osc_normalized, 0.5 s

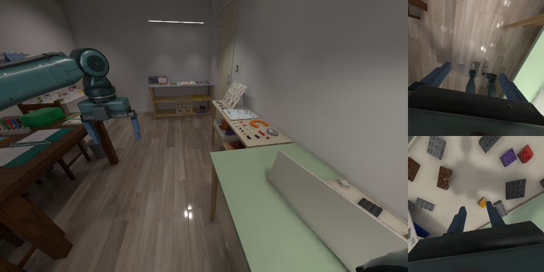R -46 -619 122, -2 -2 -100, -91 41 1, 46. L 533 184 345, 0 0 -100, 0 -100 0, 110. Base. Camera 118 -17 569, 85 -16 -51, -19 -98 0

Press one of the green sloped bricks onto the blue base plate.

[-0.395, -0.324, -0.114, -0.001, 0.003, -0.550, 0.17, 0.000, 0.000, 0.000, 0.000, 0.000, 0.000, -1.00, 0.000, 0.000, 0.000]
